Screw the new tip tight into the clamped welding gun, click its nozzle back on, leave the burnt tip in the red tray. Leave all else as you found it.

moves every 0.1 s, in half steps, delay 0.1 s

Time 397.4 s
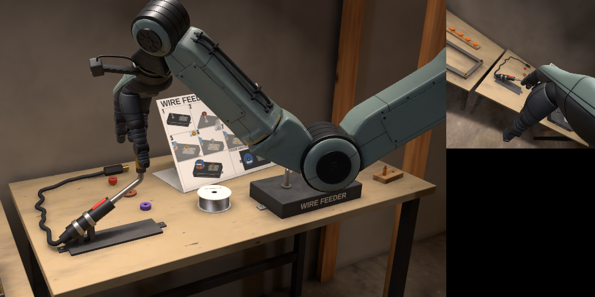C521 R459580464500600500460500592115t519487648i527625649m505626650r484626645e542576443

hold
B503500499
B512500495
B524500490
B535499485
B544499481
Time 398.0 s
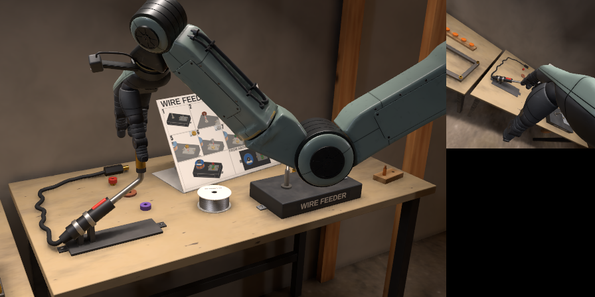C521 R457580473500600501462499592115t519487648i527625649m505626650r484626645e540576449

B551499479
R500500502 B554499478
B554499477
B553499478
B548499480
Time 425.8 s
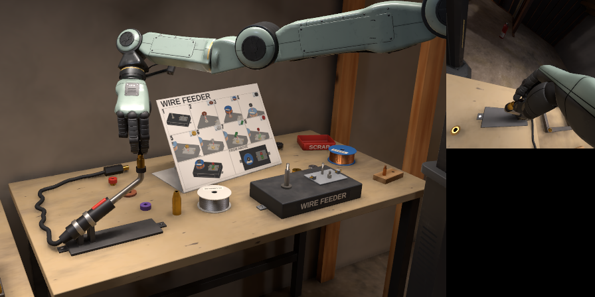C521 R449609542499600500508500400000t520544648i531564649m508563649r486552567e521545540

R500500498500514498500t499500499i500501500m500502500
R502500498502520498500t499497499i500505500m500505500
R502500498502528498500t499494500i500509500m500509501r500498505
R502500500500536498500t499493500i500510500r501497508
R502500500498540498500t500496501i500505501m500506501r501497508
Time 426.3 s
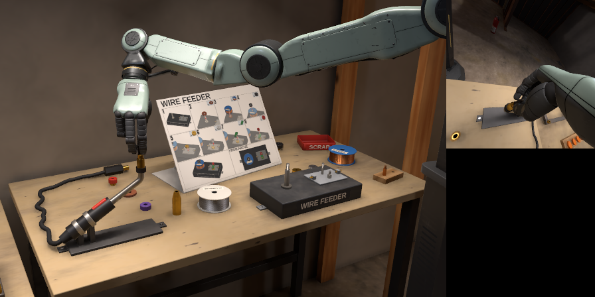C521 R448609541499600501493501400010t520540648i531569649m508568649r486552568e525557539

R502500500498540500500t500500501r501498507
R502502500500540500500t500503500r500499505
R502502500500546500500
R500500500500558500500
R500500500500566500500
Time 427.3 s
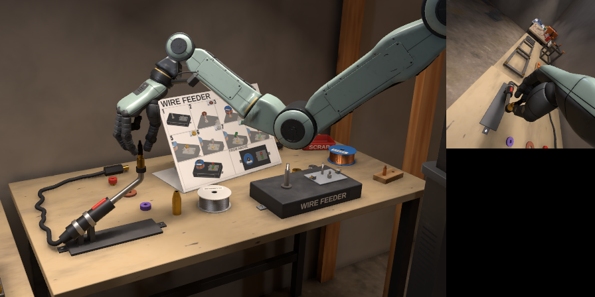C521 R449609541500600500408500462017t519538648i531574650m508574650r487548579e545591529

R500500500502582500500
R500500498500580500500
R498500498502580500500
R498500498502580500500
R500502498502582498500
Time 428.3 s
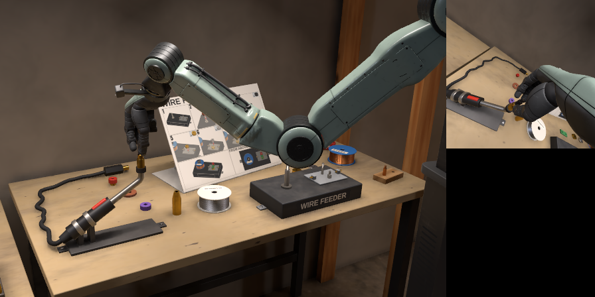C521 R449609542499600499463500593017t519538648i531574650m508574650r487548579e541591509

R500498500502564496500
R500498500500532498500
hold
hold
hold
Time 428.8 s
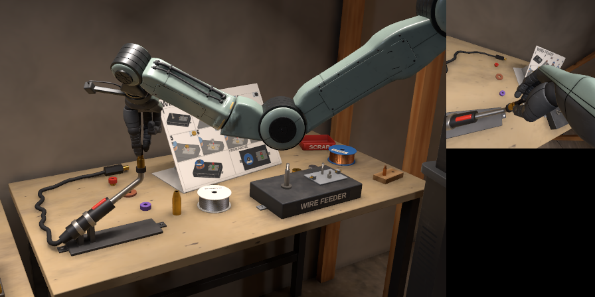C521 R448609541500600500508500600017t519538648i531574650m508574650r487548579e531581506

Rt500502501i500496500m501496500
Rt500504501i500494500m501495500
Rt500504500i500494500m500494500
R500500500t500506500i500493500m500494500
Rt500506500i500493500m500494500
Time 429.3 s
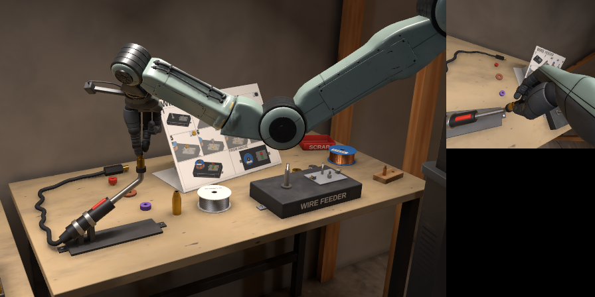C521 R449609541500600500508500600009t519541649i531569650m508570650r487548579e531581506

Rm500494500
Rt500503499i500498499m500498499
R500502500500496500500t501507497i499498498m499497497r500500498
R500502500500484500500t501511495i499497497m499495496r500500496
R500500500500470500500t501511496
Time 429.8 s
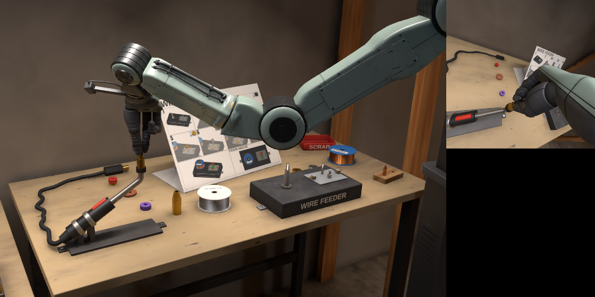C521 R448609541500600500506500600001t519544649i531563650m508566650r487548579e532581506

R500500502500450500500t501509497i499497499m500495498r500500496
R500498502500430500500i499496499r500500497
R500498502500420502500t501511496i499496499m500495498r500500497
R500500502500416502500t501513496i499495499m500494498r500501497
R500500502500414502500r500501497
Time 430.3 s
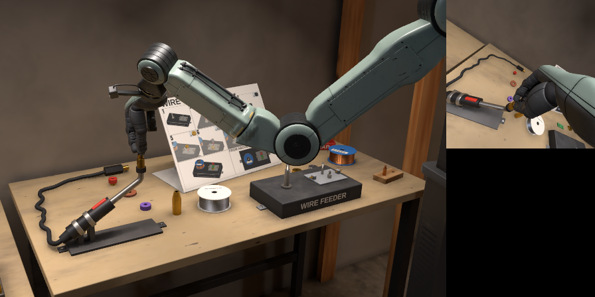C521 R449609541501600500455500589000t520545648i530563649m508564649r487548573e542592509

R500500502500416500500r500501497
R498500502498418500500r500501497
R498500502498418500500
R498500502498418502500
R498500500498418502500t500514495m499495497r500502499
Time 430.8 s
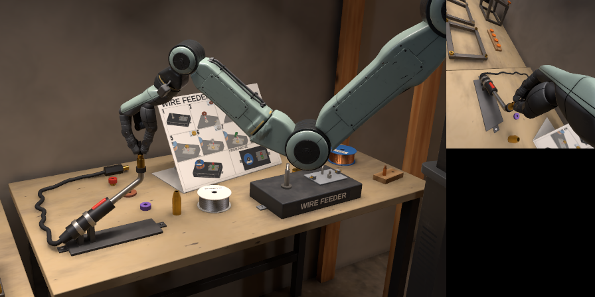C521 R449609541501600501407500537000t520545649i530562650m508564650r487550569e549597519

R498500500498418500500
R498500500498418500500
R498500500498418500500
R496500500498420500500
R496500500498422498500
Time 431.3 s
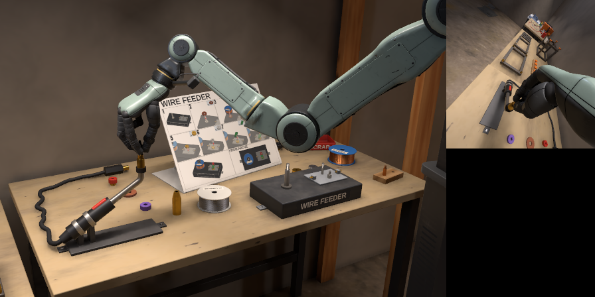C521 R449609542500600501412500453000t520545648i530562650m508564649r487552568e545590530

R496500500498426498500
R496500498498436500500
R498500498498444500500
R496500498500446500500t499513496i499497499m500497499
R496500498500452500500
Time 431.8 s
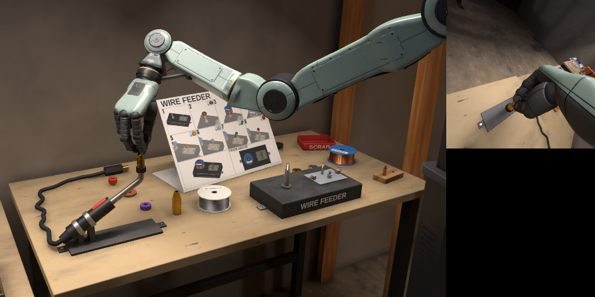C521 R449609542500600500458500409000t520545648i530562650m508563649r487552568e533573538

R498500496500466500500
R498500496500474498500
R496500496500478498500
R496500496500478500500
R498500496500478500500
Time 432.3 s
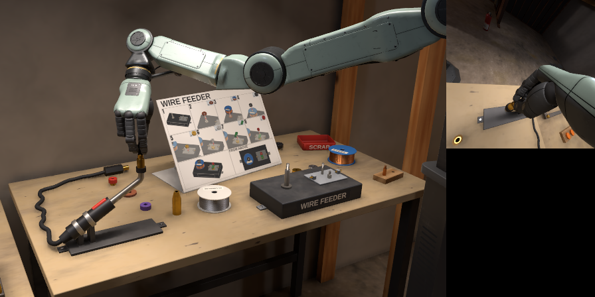C521 R449609542500600500490500401000t520545648i530563650m508563649r487552568e526558539

R496502496500478500500
R498500496500480500500
R498500496502488500500
hold
hold
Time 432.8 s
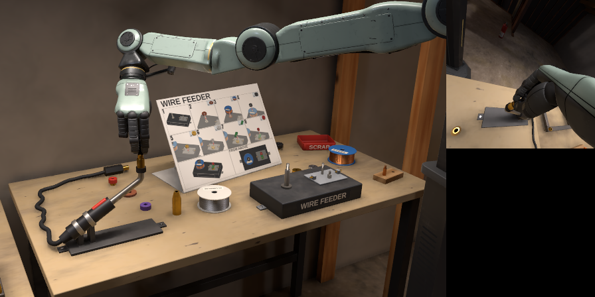C521 R449609542499600500507500400000t520546648i530563650m508564649r487552568e521545540

hold
R500500500
hold
hold
hold
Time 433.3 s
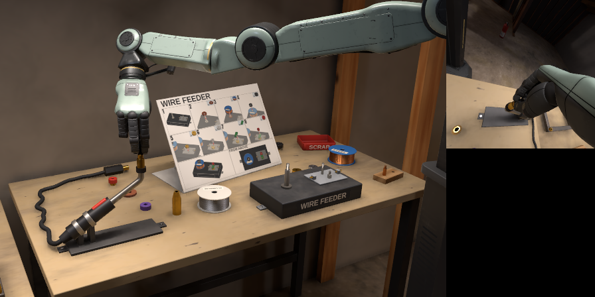C521 R449609542499600501508501400000t520546648i531563650m508564650r487552568e521545540

R500500500t498512496i499495498m500495498
hold
hold
hold
R500500498t499508497i499497499m500497498
R498500494t500502499i500499499m500499499
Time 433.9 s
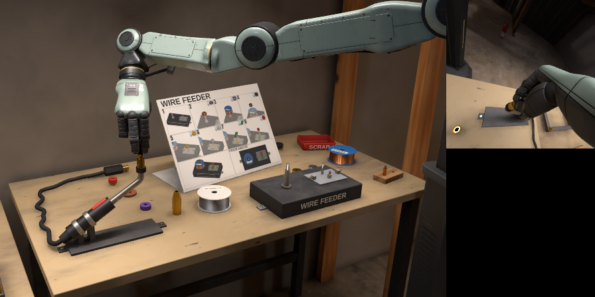C521 R449609542499600500508501400000t519546648i531563650m508564650r487552568e521545540

Rt500499500i500501500m500501500
R498500496500502500500
R498500498500510500500i500502501m500502501
R500500498500518500500t499500499i500502500m500502500
R500500498498522500500t499498500i500504500m500504500
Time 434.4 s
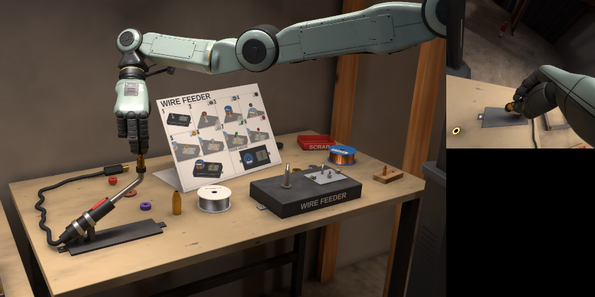C521 R449609542500600501504501400002t520543649i531564650m508565650r487552568e522548540

R500500500498530500500t499494500i500510500m500508500r500498504
R500500500500538500500t500493499i500511499r500497507
R502502500500542500500t500495500i500507500r500497508
R502500500500540500500t500499500i500502500m500502500r500499507
R502500500500542500500t500502501i500499501r500500505
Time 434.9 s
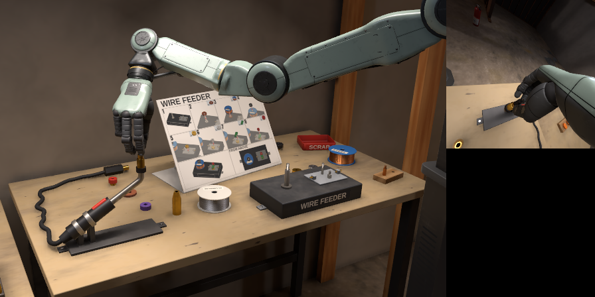C521 R448609542500600500473500404019t519537648i531575649m508573650r487549574e529566539

R500502500500552500500
R500502500500562500500r500500502
R502500500500566500500
R502500500500572500500
R500500498500578502500
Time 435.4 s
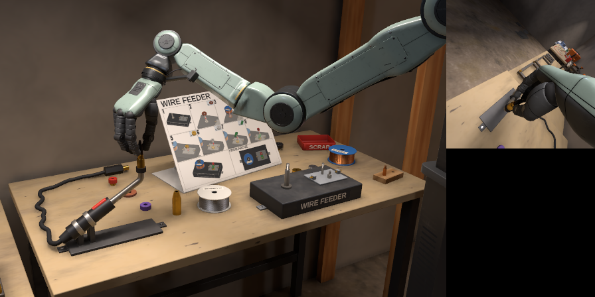C521 R448609542500600501433501426017t519538649i531574650m508574650r487549579e540583534

R500500498500580502500
R500500498500580500500
R500500498500580500500
R500502500500582500500
R500502500502582498500
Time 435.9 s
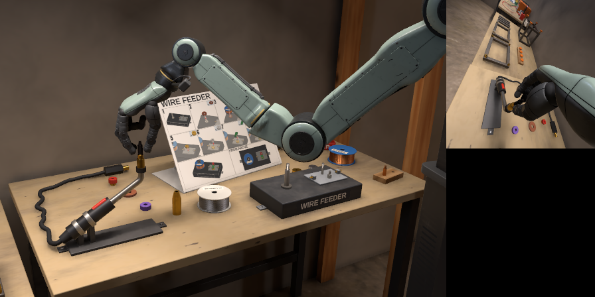C521 R449609542500600500400500500017t519538649i531574650m508574650r487549579e549596524

R500500500502580498500
R498502498502580500500
R498502498502582498500
R500500500502582498500
R500500500502582498500
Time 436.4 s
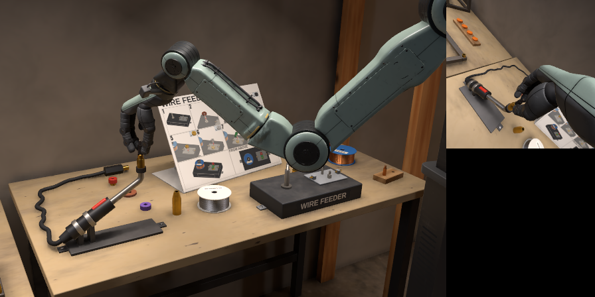C521 R449609542499600499429500571017t519538649i531574650m508574650r487549579e546596513

R500502498500584498500
R498500498500584498500
R498500498502578498500
R500498498502550496500
R502498500
